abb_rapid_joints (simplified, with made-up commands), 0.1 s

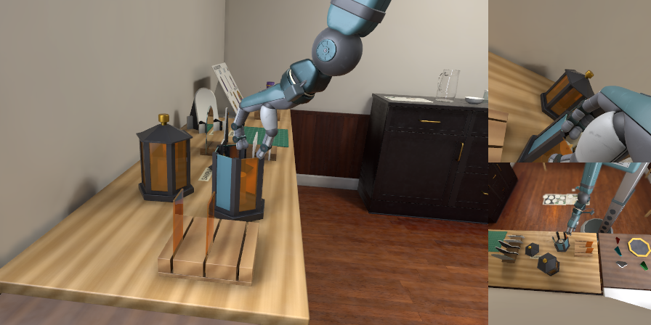R joints -91 69 89 -24 1, 30 642 936, -1 16 -99, -1 99 16, 32, tips 15 23 124, 21 70 125, 4 70 125. Torso joints 868. Base. Camera -460 245 1123, 72 61 -33, 66 -75 5
MoveAbsJ [-91.3,69.0,89.1,-24.3,0.7], v10, fine, tool0;
g_MoveTo 32.4;
Set_thumb [15.1,22.8,123.9];
Set_index [20.7,70.2,125.0];
Set_middle [3.9,70.2,125.4];
Set_torso [868.1];
Set_base [0.0,0.0,0.0];

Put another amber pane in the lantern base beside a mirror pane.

MoveAbsJ [-92.9,68.2,90.5,-23.8,-7.7], v100, fine, tool0;
g_MoveTo 32.7;
Set_thumb [15.4,22.4,123.8];
Set_index [20.6,70.0,125.0];
Set_middle [4.0,70.8,125.1];
Set_base [-0.2,0.0,0.0];
